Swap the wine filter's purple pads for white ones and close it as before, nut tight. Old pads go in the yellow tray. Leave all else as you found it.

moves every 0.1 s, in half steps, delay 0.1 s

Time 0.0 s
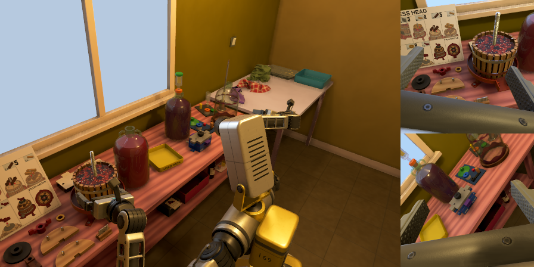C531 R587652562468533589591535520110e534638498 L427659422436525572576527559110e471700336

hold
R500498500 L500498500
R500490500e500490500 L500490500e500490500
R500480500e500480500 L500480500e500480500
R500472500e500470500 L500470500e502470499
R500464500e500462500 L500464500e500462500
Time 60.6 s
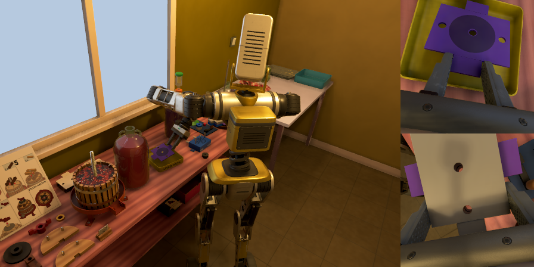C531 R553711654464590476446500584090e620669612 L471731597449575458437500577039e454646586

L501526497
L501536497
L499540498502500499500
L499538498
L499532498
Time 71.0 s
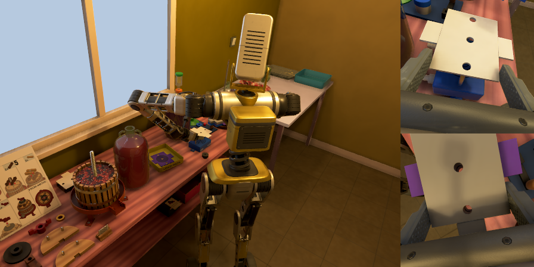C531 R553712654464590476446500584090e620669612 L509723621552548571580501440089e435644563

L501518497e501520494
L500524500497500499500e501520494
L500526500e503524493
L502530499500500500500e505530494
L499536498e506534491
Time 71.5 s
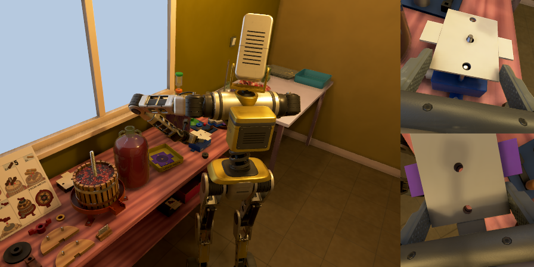C531 R553711654463590476446500584090e620669612 L509730621552548570580500440089e436650562

L499536498e505532489
L500532500e505530489
L500520500e504520492
hold
hold
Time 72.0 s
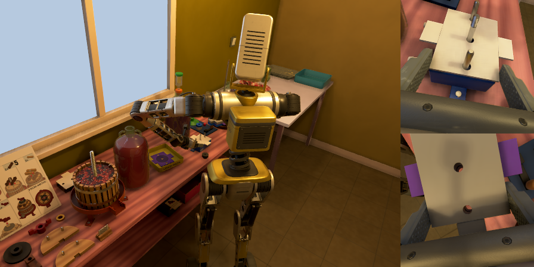C531 R553711654464590476446500584090e620668612 L509737621552548570580500440089e437657560

hold
hold
L500500500500500500519
hold
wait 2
L499488498
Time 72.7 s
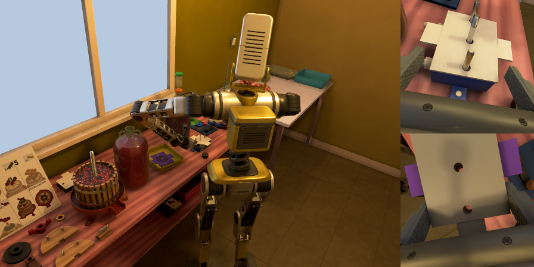C531 R553711654464590476446500584090e619669612 L509737621552548570580500440108e437657560

L498466497
L494442495497494499460
L493424490493484500460
L494432485484470499464e481466476
L494464477477454499500e495492493
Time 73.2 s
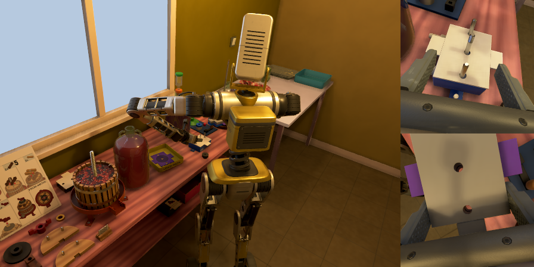C531 R553711654464590476446500584090e619669612 L508723620546551573585498447058e433648555

R492496496499498503500 L491492472472444498500
R477496487499494503500 L490502471470440499500
R454498476498486501500 L491502470468440500500
R435498465500478500500 L490502468468440500500
R423504458500476500500 L490500468470440499500
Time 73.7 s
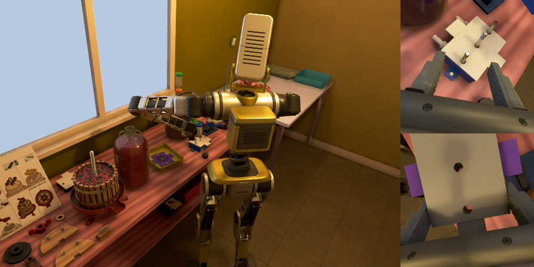C531 R546711650465590473439500580090e613668613 L506720612509570571599489499058e437652563

R422518457500476500500 L492498467470440499500
R423530458498476501500 L493498466470440499500e538520549
R427538461498476501500 L494498463470440499500e541512549
R440538469500482500500 L495498467474446501500e536510541
R458532478501488502500 L496498476478460500500
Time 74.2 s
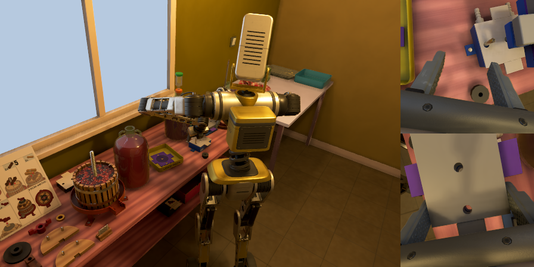C531 R525719639472590466423501564090e594668611 L504720603477587544584495554058e447657575

R477520487499492503500 L499498484487476499500
R492508496 L500500493494490499500
hold
hold
hold
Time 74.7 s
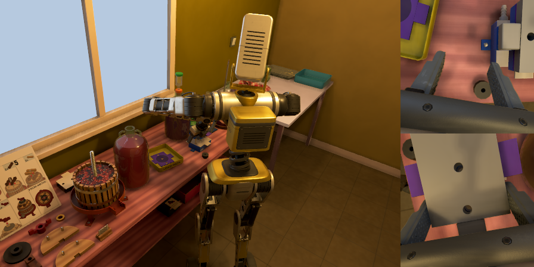C531 R521723637473590465420500560090e591668610 L504720600471590533575500566058e449658577

hold
R502508499
R502518499499502498500
R499524498
R499524498
R500528500
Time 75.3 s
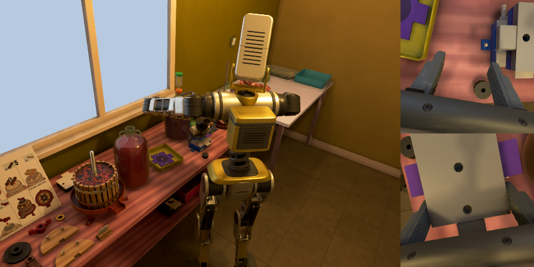C531 R521727637474590465421501561090e589669609 L504720600471590533575500566058e448658576

R500534500
R500536500
R500532500
R500518500
hold
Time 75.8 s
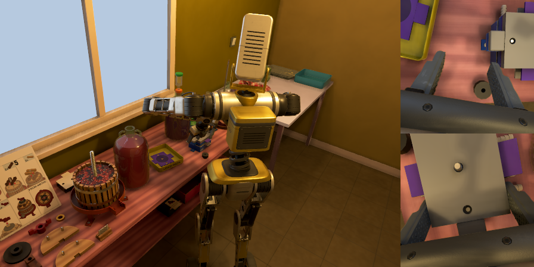C531 R521736637474590465421501561090e585669607 L504720600471590533575500566058e448658576

hold
hold
R500500500500500500511
hold
hold
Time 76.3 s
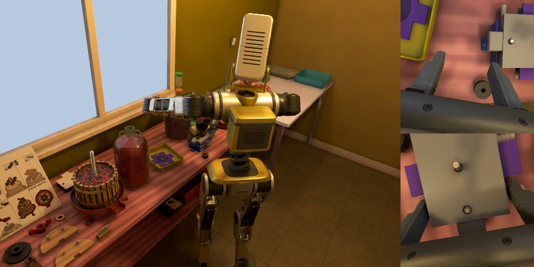C531 R521736637474590465421501561101e585669607 L504720600471590533575500566058e448658576

hold
R500494500
R499486498
R499480498
R499478498500498500500
R499482498
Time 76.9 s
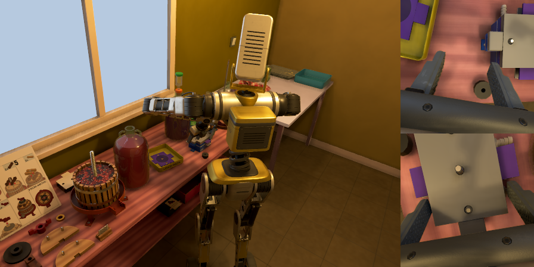C531 R521732637474590465420501560101e587669608 L504720600471590533575500566058e448658576

hold
hold
R500500500500500500460
R500500500500500500460
R500500500500500500460
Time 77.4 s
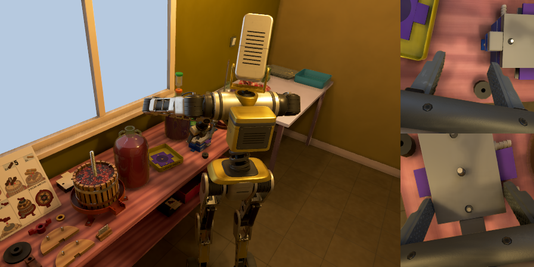C531 R521731637474590465420500560089e588669608 L504720600471590533575500566058e448658576

R500500500500500500490
R500498500500500500490
R500486500500500500490
R500472500
R500460500
R500454500
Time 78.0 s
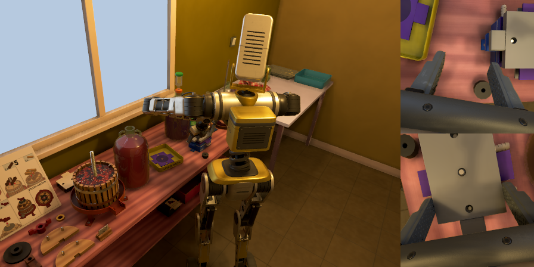C531 R521726637474590465420500560089e590668609 L504720600471590533575500566058e448658576

R500456500
R500466500e505498504
R500482500e502502499
R499494498
hold
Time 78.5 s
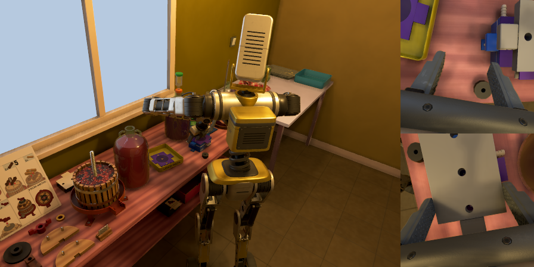C531 R520719636474590465420500560089e591667611 L504720600471590533575500566058e448658576

hold
B500500499
B500500491
B500500477
R503498501 B500500460
R504498502 L503500501 B500500446
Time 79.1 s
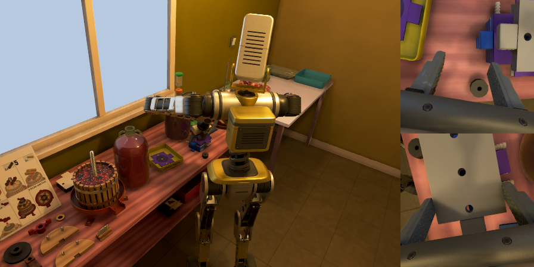C531 R528719639472590467424500565089e596667608 L508720603474590535579500561058e452658583

B500500437
B500500432
R500500500 B500500432
B500500436
B500500444
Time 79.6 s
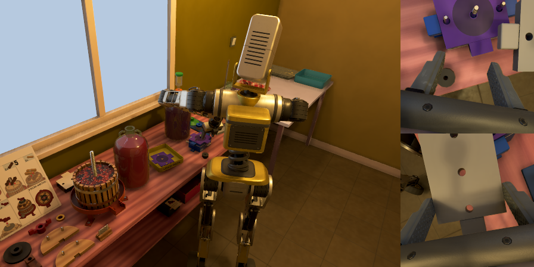C531 R556719643464590475443500582089e615667597 L529720613483590540592500540058e469658608

B500500457
B500500472
R497498499
L497500499
R497498499
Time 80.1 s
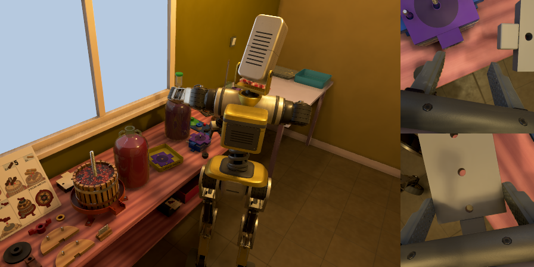C531 R566719643462590478450500587089e621667591 L537720616486590541595500532058e477658616

hold
R500500500
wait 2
R500500500
R500510500e500510500 L500510500e500510500
R500524500e500526500 L500526500e500526500
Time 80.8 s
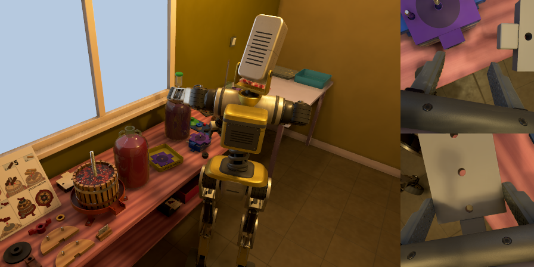C531 R566720643462590478450500587089e621668591 L536721615486590541595500532058e476658615

R500536500e500538500 L500538500e500538500
R500534500e501538502 L500536500e500538500
R500524500e501526502 L500524500e500526500
hold
hold
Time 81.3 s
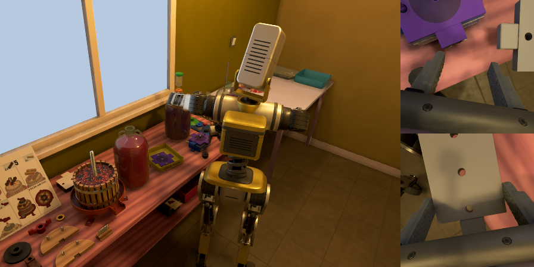C531 R566727643462590478450500587089e621676591 L536728615486590541595500532058e476666615

hold
hold
hold
R497478507500514500500 L495500503505490504500
R496454515500530500500 L488498508513478508500
R494442526501550502500 L480496514520466515500
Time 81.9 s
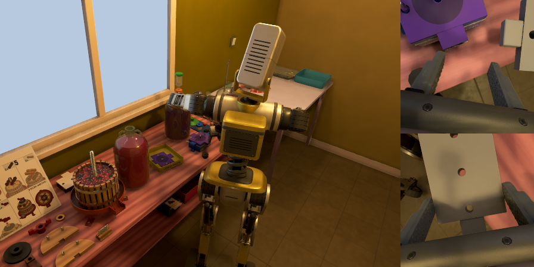C531 R566722644460590482460500592089e623675591 L535728616481588544592501539058e479667616

R493446532499562503500 L474496518525456519500e554506519
R493470529498558501500 L471496518526450521500e568482531
R495496521500544500500 L471496518528450520500e579458538
R495506511501524502500 L476508514524456517500e573466528
L482520512520466515500e558488514
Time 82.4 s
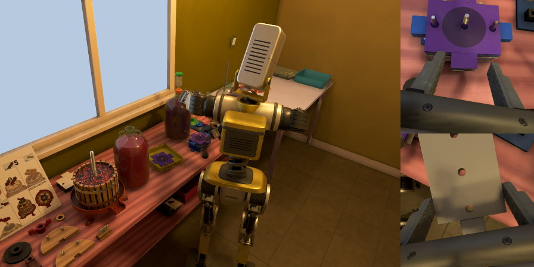C531 R564716651456590501503500600089e627677590 L528728621446570547567502574058e496663623

L489530505510480508500e541496506
L496532501504494502476e528494505
L500520500e514496503
Le504502499
hold
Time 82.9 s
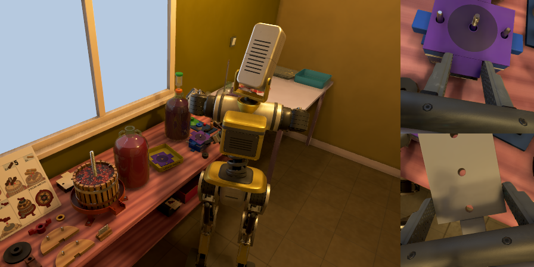C531 R564716651456590501503500600089e627677590 L526733622440565546561500580039e503662624

L502502499499500498493
L502502499499500498504
hold
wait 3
L500502500499500498510
L500502500499500498508
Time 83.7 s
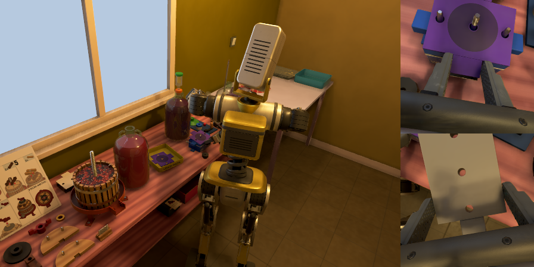C531 R564716651456590501503500600089e627677590 L526734622440565546560500580049e503662624

hold
L502500499
L502500499500500500486
hold
hold
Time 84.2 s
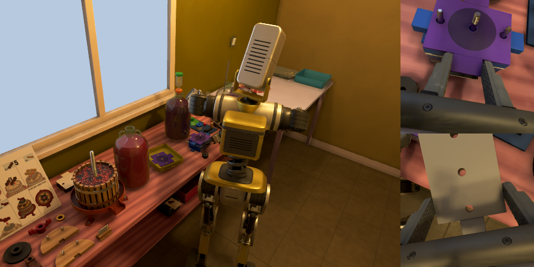C531 R564716651456590501503500600089e627677590 L527734622440566546560500580039e503662624

hold
L500500500500500500493
L500500500500500500504
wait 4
L500480500e506474508
L497458499e509452513
L495442496500496500500e509434516
L484436491500490500500e502428513
L453442477499468498500e481424508
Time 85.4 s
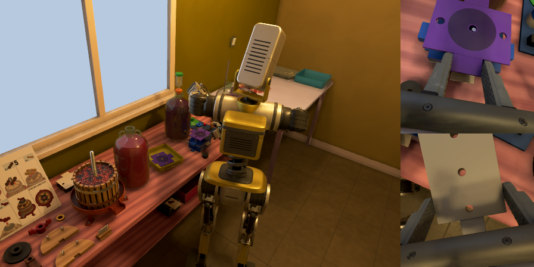C531 R564716651456590501503500600089e627677590 L525722621439566544558499581039e504650627

R500498500 L421456462499448496500e447436500
L405466454500436493500e410458489
L401472451500432493500
L401486451498432494500
L402502453499434496500
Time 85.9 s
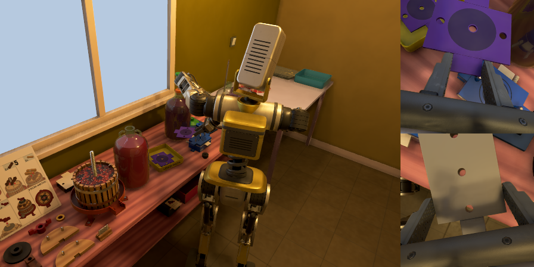C531 R564716651456590501503500600089e627677590 L501714609429571505505498600039e479639622

L405520456499436496500
L408534459501438494500
L411542462501440494500e396518412
L417548465501444494500e409526407
L437556475499458496500e444530432
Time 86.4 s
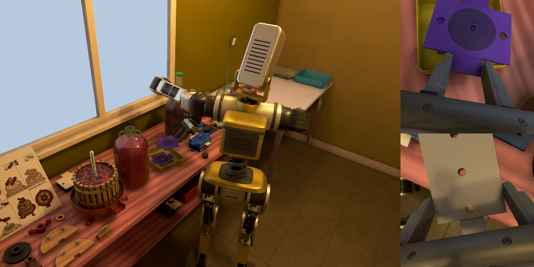C531 R564716651456590501503500600089e627677590 L476723598442574467449499586039e450643600

L460562484501474497500e476530465
L481560494502488499500e499524496
L494558499500496500500e512522514
L501552502e517526518
L501544502e510528508
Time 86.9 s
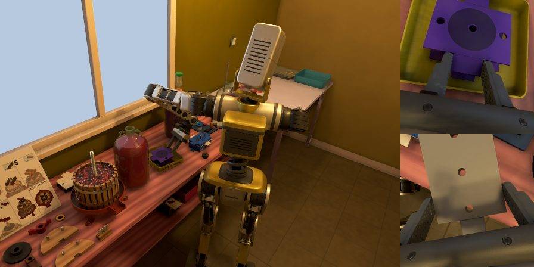C531 R564716651456590501503500600089e627677590 L471739596447574459439500579039e449650599

L500524500
L502508499
hold
hold
L500500500502500499511
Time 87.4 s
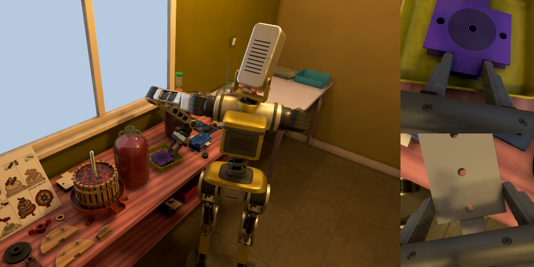C531 R564716651456590501503500600089e627677590 L471742596447575459439500579039e450653599

hold
L500500500500500500500
hold
L500496500
L499480498
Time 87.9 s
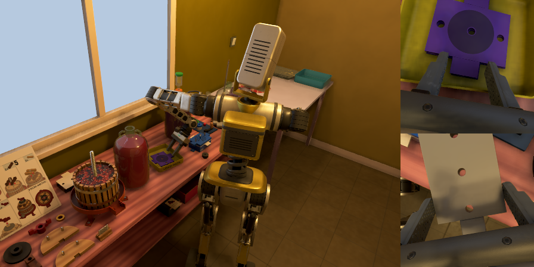C531 R564716651456590501503500600089e627677590 L471742596447575459439500579050e450652599

L497458499500500500540
L486436497498500501540
L468426493498500504540
L438442484497498507520
L413464475494498509500
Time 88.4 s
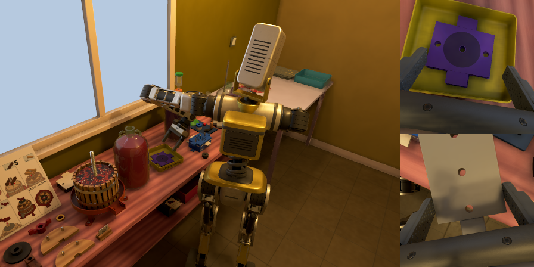C531 R564716651456590501503500600089e627677590 L464727595446573459439499579110e442646588

L400482474491498511500
L396492476491496511500
L398500478492496510500
L399506480492496510500
L397508481491496508500
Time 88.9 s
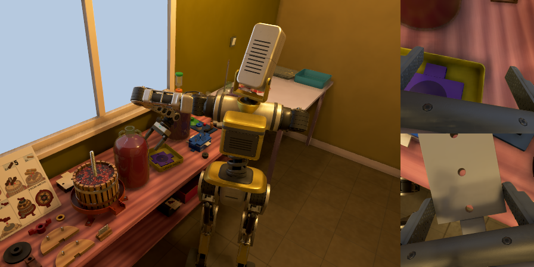C531 R564716651456590501503500600089e627677590 L436725588441565451436500577110e435643572

L397510481491496508500
L399510477492496510500
L401510473492496510500
L406508465492494510500
L408508459493494507500
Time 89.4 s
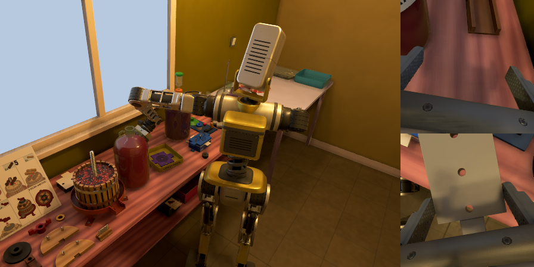C531 R564716651456590501503500600089e627677590 L409728581439555443432500573110e434642567

L412510449495494506500
L416512441496494505500
L424516436496492505500
L430518429498492504500
L433520427499492503500
